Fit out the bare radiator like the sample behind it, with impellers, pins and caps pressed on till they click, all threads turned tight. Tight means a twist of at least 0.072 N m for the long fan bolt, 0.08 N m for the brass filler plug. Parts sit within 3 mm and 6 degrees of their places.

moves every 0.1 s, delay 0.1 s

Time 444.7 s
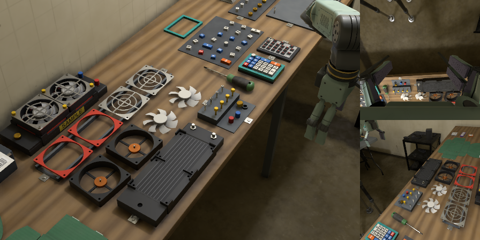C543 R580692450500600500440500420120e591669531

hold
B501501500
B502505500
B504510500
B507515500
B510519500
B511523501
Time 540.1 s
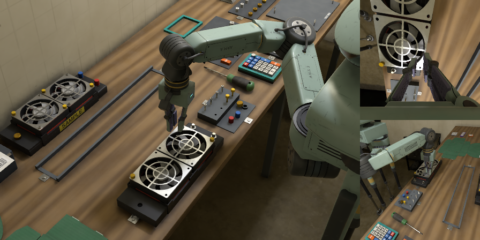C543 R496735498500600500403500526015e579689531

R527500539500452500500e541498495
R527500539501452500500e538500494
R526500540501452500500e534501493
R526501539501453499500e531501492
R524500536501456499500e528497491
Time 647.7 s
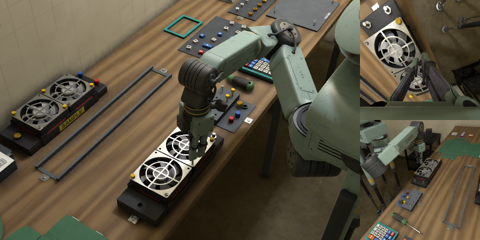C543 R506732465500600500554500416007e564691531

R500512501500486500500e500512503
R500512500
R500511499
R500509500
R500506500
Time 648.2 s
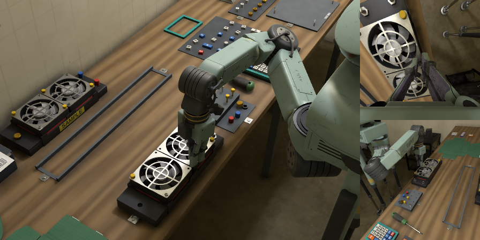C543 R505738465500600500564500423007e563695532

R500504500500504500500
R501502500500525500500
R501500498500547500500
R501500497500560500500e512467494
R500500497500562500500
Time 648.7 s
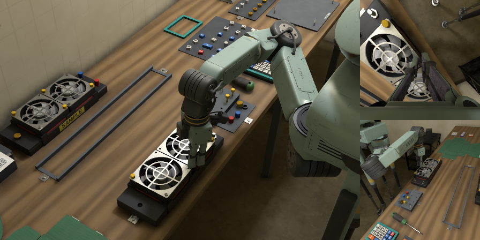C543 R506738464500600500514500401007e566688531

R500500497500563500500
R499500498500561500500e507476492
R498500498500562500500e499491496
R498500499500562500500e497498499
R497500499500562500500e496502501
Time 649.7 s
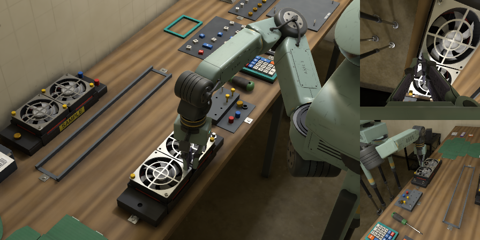C543 R503739463500600500413500550007e566679528

R498500504500563500500e501500500
R499500504500561500500e502500500
R500500504500562500500e502499499
R501500504500562500500e503502501
R501500504500561499500e503501501
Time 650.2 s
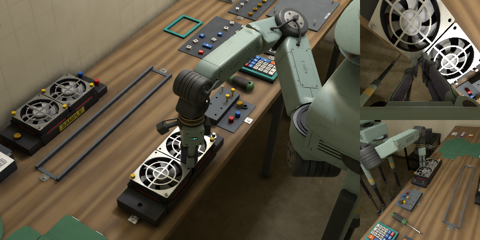C543 R502739464500600500496500600007e567679528

R502500504500562499500e504498500
R503500504500562500500e503502500
R503500503500561500500e504499499
R504500502500561499500e504498499
R504500502500561500500e503503501
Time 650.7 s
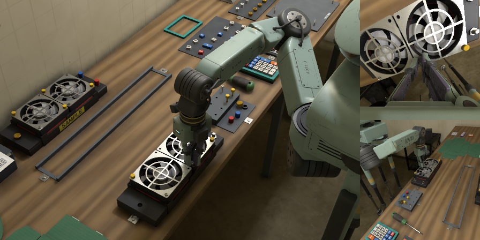C543 R503739466500600500593500537007e569679528

R504500501500561500500e506495499
R504500500500558499500e508482494
R502500500500538499500
R501500500500514500500
hold
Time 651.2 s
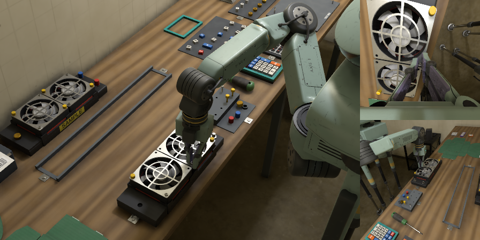C543 R505739466500600500592500461007e572674526

hold
R500500501500499500510
R500500501500500500506
hold
R500501500500500500500
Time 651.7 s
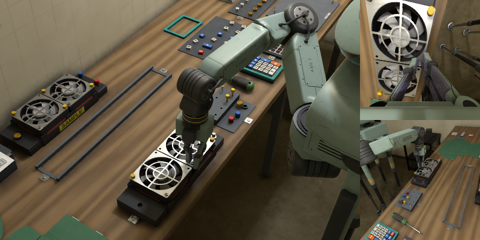C543 R505739466500600500592500461014e572674526

R500500500500495500500
R499499500500475500500
R497499500500453500500
R496500500500442500500e484532510
R496500499500439500500e482534509
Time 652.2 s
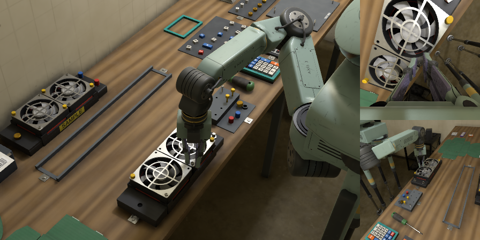C543 R504738466500600500599500517014e568683529

R497500498500439500500e483531507
R498500498501438500500e487518503
R498500497501438500500e491508501
R499500497500438500500e496497498
R499500496500438500500
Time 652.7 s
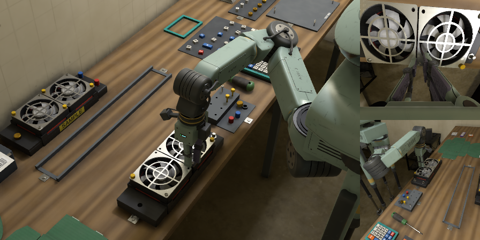C543 R503738465500600500528500596014e562691531

R500500497500439500500e496502500
R501500497500438500500e497502500
R502500497500439500500e500496499
R502500497500437500500e500499500
R502500498500438500500e500500500
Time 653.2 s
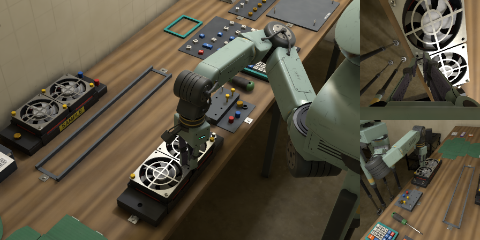C543 R503738463500600500426500567014e561692531

R503500499500438500500e501500500
R504500499500438500500e502500500
R504500500500439500500e503498499
R503500501500439500500e504499500
R503500502500438500500e502505501
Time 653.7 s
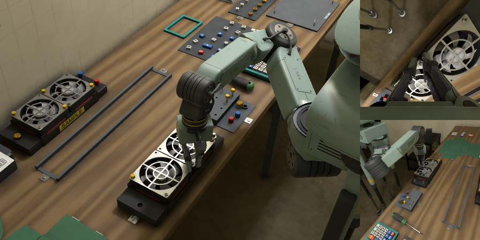C543 R505738463500600500404500473014e562692531

R503500502500438500500e504502501
R502500502500437500500e500507501
R501500502500443500486e502503501
R500500502500464500500e504497500
R500500501501487500500
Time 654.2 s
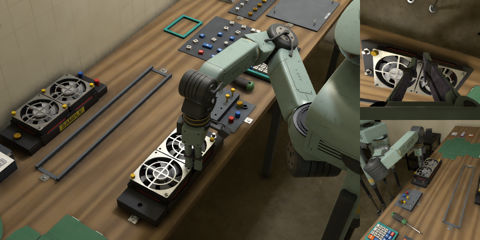C543 R506738464500600500479500402010e564693532

hold
R500500501500500500500
hold
hold
hold
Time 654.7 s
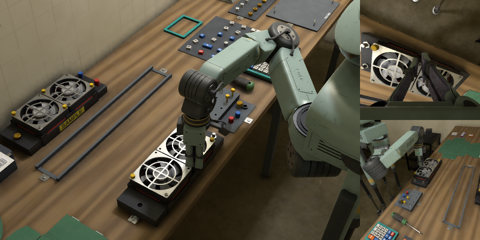C543 R506738464500600500481500402007e564693532

R500500500500504500500
R500500499500525500500
R499500498500548500500
R498500498500559500500e510466492
R498500498500562500500
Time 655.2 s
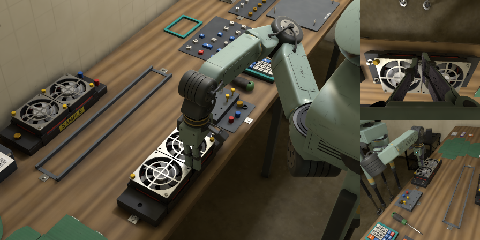C543 R505738463500600500431500427007e566684530

R497500499500561500500e504481494
R497500500500561500500e498497498
R497500500500563500500e497499499
R497500501500562500500e498500500
R497500502500562500500e498504502
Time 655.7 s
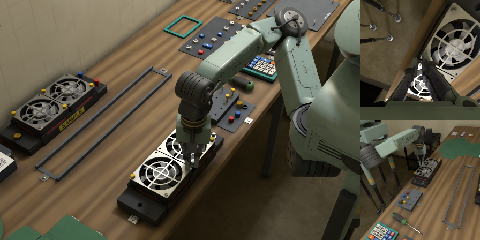C543 R504738463500600500404500529007e566679528

R498500503500562500500e499503501
R498500503500562500500e501501501
R499500504500562500500e502501501
R500500504500561500500e503499500
R500500504500561500500e503501501
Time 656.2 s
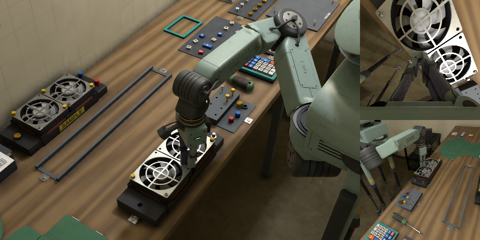C543 R502738464500600500484500599007e566679528

R501500504500562500500e504500500
R502500504500562500500e506499500
R503500503500563500500e504503501
R503500503500561500500e504500500
R503500502500561500500e505497499
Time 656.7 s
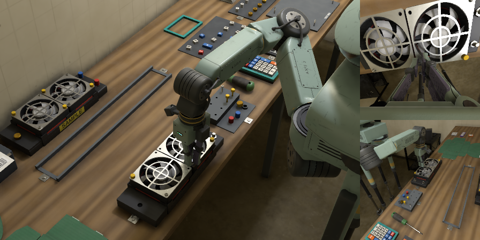C543 R503738466500600500582500557007e568679528

R504500501500562500500e505498499
R504500501500561500500e505495498
R504500500500558500500e508484494
R502500500500537500500
R501500500500514500500
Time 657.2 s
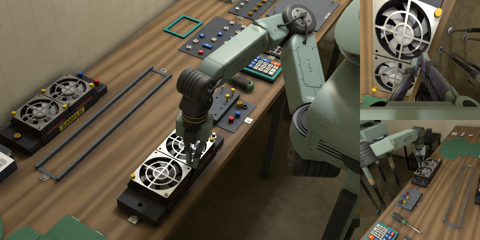C543 R505738466500600500593500463007e572674526

hold
hold
R500500500500499500510
R500500500500499500506
R500500500500500500500
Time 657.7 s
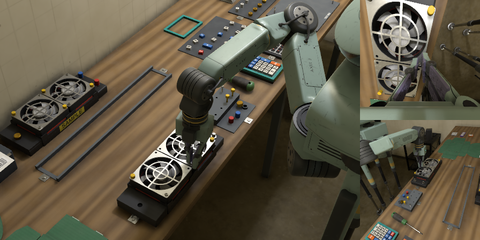C543 R505738466500600500592500462011e572674526

hold
R500500501500496500500
R499500501500475500500
R497500500500453500500
R496500500500441500500e484534511
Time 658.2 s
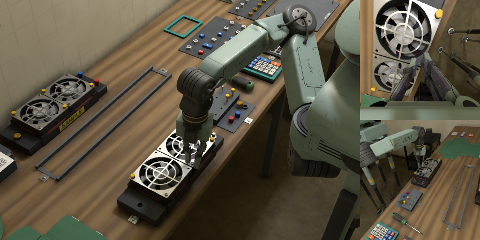C543 R504738466500600500600500495013e570679528

R497500499500438500500e482535509
R497500498500438500500
R497500498501438500500e488516503
R498500498501439500500e491509501
R499500497501438500500e494502500
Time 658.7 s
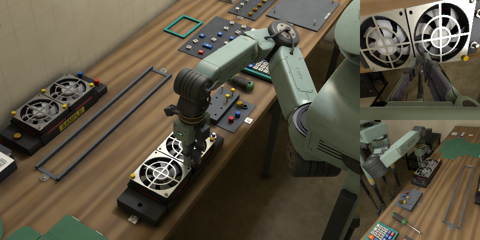C543 R503738465500600500548500588013e563692531

R499500496500439500500e494504500
R500500496500437500500e497498499
R501500497500439500500e498501500
R502500497500439500500e499498499
R502501497500438500500e499499499
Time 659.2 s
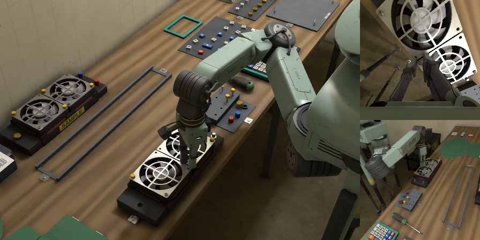C543 R503738463500600500443500582013e561692531

R503500498500438500500e500501500
R503500499500439500500e501500500
R503500500500440500500e501504501
R503500500500440500500e504500501
R503500500500439500500e505496500
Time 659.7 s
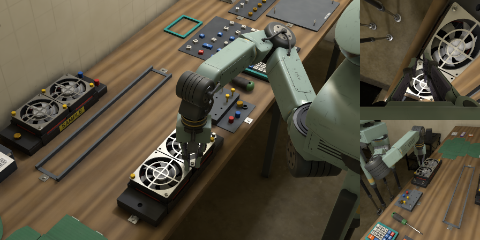C543 R504738463500600500401500486013e562693531

R503500501500437500500e503502501
R503500502501438500500e502503501
R502500503500438500500e501507501
R502500503500441500486e504500500
R501500502500463500500e505496500
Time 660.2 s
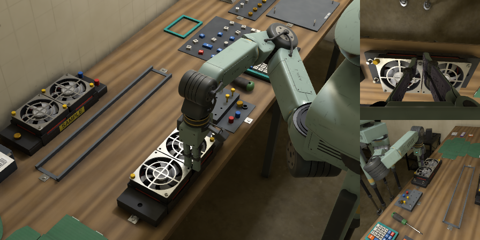C543 R506738464500600499469499405013e563694532

R500500501501486500500
hold
hold
hold
hold
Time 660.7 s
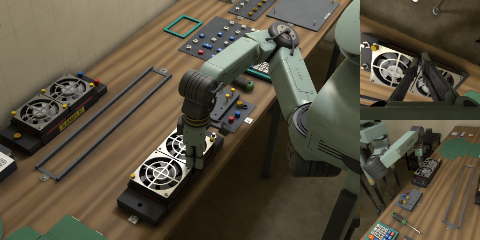C543 R506738464500600500482500402008e564692532

hold
R500500500500504500500
R500500499500525500500
R499500498500548500500
R498500498500559500500e510466491
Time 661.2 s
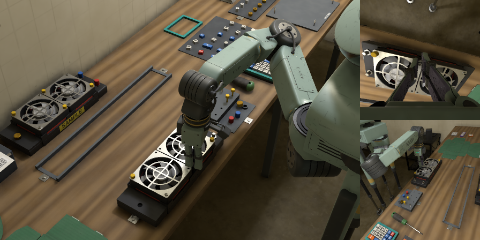C543 R506738463500600500449500414007e565687530

R498500499500561500500
R497500499500563500500e504480494
R497500500500563500500e498496499
R497500501500562500500e498499500
R497500501500562500500e498501500
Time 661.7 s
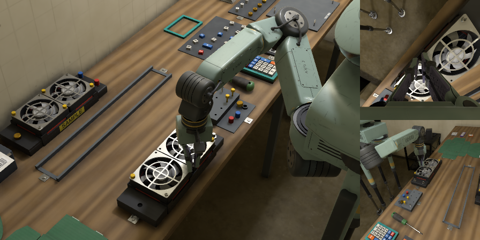C543 R504739463500600500400500508007e566678528

R497500502500562500500e498504501
R498500503500562500500e499503501
R498500503500562500500e501501501
R499500504500562500500e502500500
R500500504500561500500e503500500
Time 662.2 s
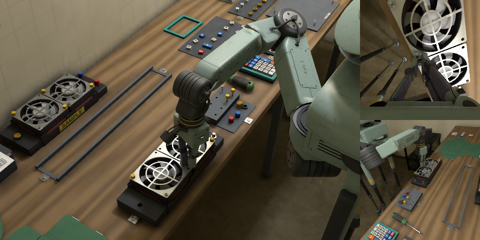C543 R502739464500600500463500593007e566679528

R501500504500562500500e504501501
R501500504500562500500e504500500
R502500504500562500500e505499500
R503500503500561500500e503502501
R503500503500562500500e504499500
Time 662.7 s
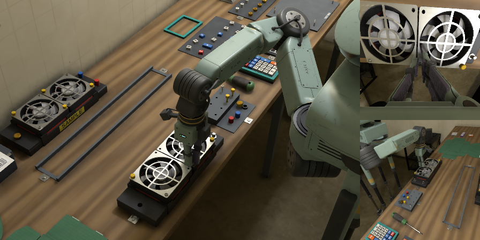C543 R503739465500600500568500574007e568679528

R504500502500562500500e505498499
R504500501500561500500e503503501
R504500501499561500500e505497498
R504500500499558500500e510482493
R502500500500536500500e507483493
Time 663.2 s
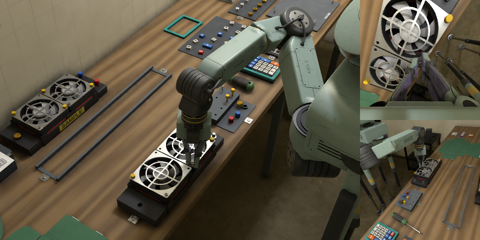C543 R505739466499600500596500472007e571676527

R501500500500513499500
hold
hold
R500500500500500500510
R500500500500500500506
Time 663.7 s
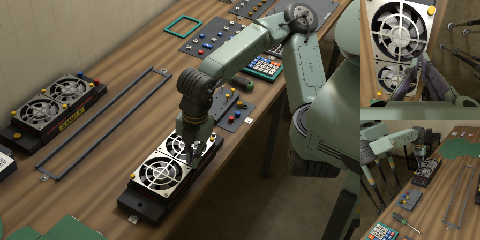C543 R505739466500600500592500461008e572674526

hold
R500500500
R500500500500496500500
R499500500500475500500
R497500500500452500500
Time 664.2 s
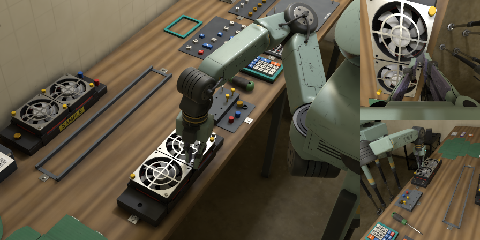C543 R505739466500600500597500475013e571676527

R496500500500441500500e484533511
R497500500500439500500
R497500499501439500500
R497501498501439500500
R498501497500439500500e490512501
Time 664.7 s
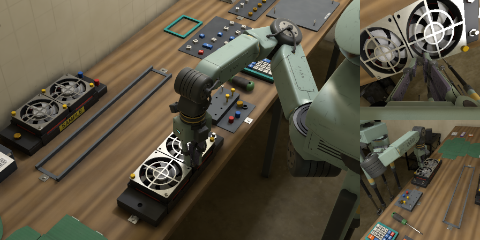C543 R503739466500600500567500574013e563692531

R499500497500438500500e495499498
R499499496500439500500e496498499
R500500496500439500500e499497500
R501500497500437500500e497502500
R502500498500439500500e499500500
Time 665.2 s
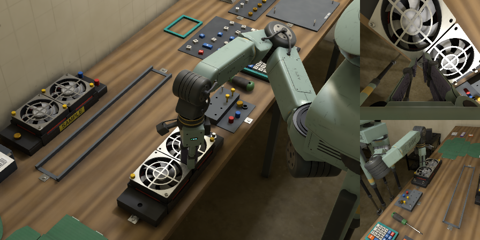C543 R503739464500600500462500592013e561692531

R502500497500439500500e500499500
R503500498500438500500e501499500
R503500498500438500500e501499500
R503500499500439500500e500504501
R503500500500438500500e503501501
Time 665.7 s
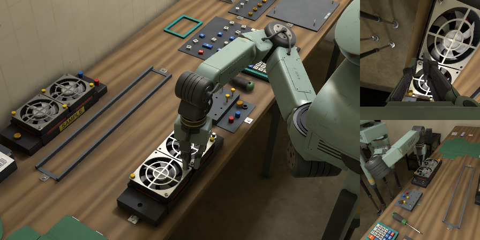C543 R504739463500600500400500506013e561692531

R503500501500439500500e503502501
R503500502500438500500e503501500
R503500502500438500500e504502501
R502500502500438500500e502504501
R502500502500443500487e504499500
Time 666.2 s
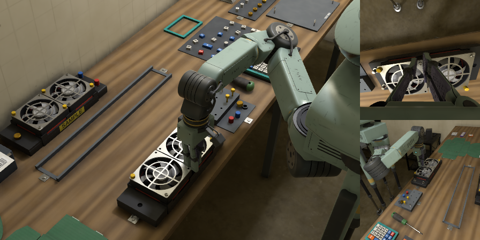C543 R506738464500600500450500413013e563694532

R501501502500463500500e505494499
R500500501500485500500
R500500501
hold
hold
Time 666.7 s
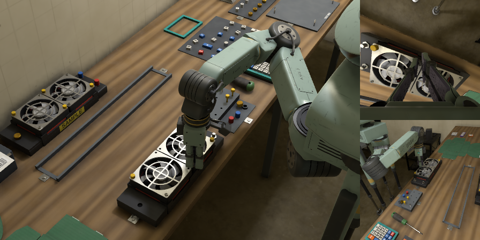C543 R506739464500600499482499402007e564692532

hold
hold
R500500500501505500500
R499500499501525500500
R499500498500547500500
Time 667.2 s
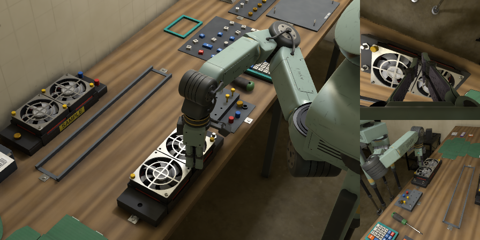C543 R506739464500600500468500405007e565690531

R498500498500559500500
R497500499500562500500
R497500499500562500500e504479493
R497500500500561500500e497498498
R497500501500562500500e495504500
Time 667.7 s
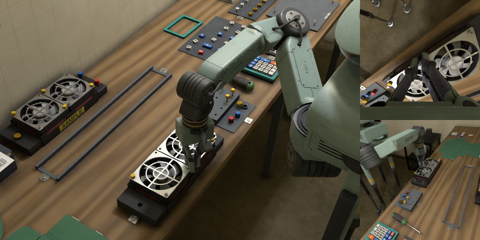C543 R504739463500600500401500484007e567679528

R497500502500563500500e498499499
R497500502500562500500e499498499
R498500503500562500500e499500499
R498500504500562500500e500500499
R499500504500563499500e501499500
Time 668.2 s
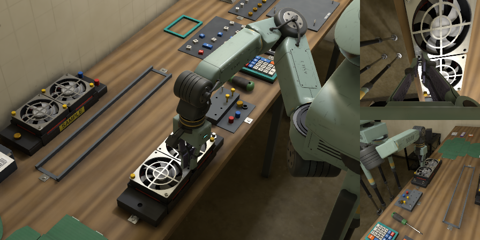C543 R503739463500600500435500576007e566679528

R500500504500562499500e502498499
R501500504500563500500e502501500
R502500504501562500500e503500500
R502500504500561499500e503498499
R503500503500563499500e503501501
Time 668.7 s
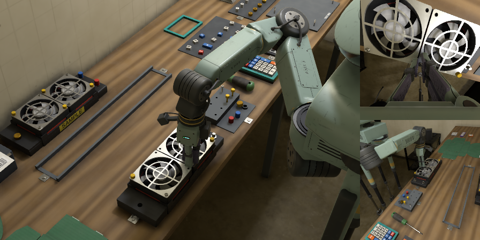C543 R502739465500600500549501587007e568679528

R503500503500562499500e504499500
R504500502500562500500e504498499
R504500501500562500500e503502501
R504500500500561499500e504495499
R504500500500558499500e508482493
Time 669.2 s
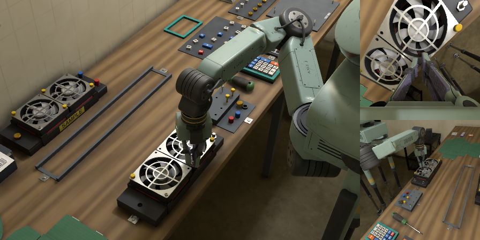C543 R504739466499600500600501504007e570679528

R502500499500536500500
R501500500500515500500
hold
hold
R500500500500499500510
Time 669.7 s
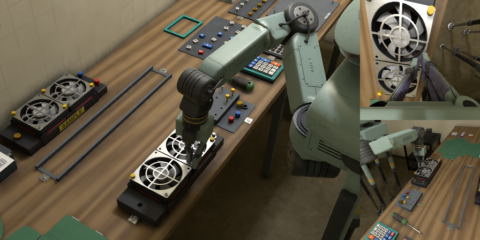C543 R505739466500600500592500461007e572674526

R500500500500499500506
hold
R500500500
R500499500500496500500
R499499500500476500500
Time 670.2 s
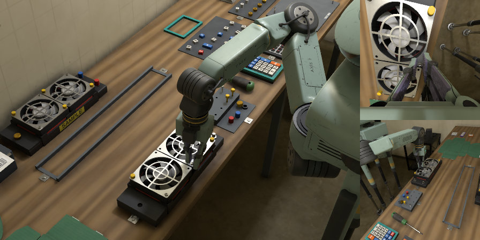C543 R505739466500600500593500463013e572674526

R497500500500453500500
R496500500500441500500e484533511
R496500499500439500500e482534509
R497500499501439500500e483531507
R498501498501438500500e485524504
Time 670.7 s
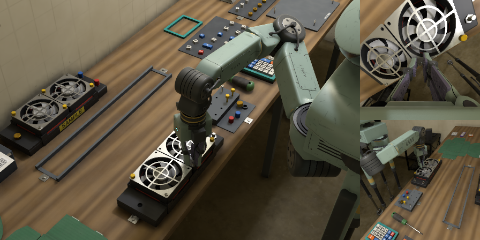C543 R503739466500600500581500558013e565690531

R498500497500439500500e491510501
R498500497500438500500e496498499
R499500497501439500500e495499499
R500500497501439500500e497497499
R501500497500438500500e497501499
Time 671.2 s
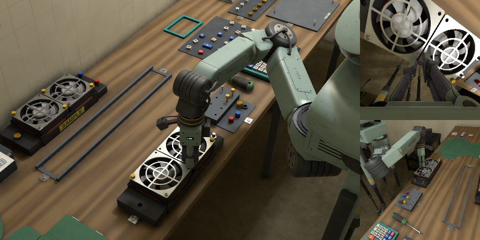C543 R502739464500600500484500599013e561692531

R502500497500438500500e500499500
R503500497500439500500e500500500
R503500498500438500500e500499499
R503500498500437500500e501500500
R503500499500439500500e500505501
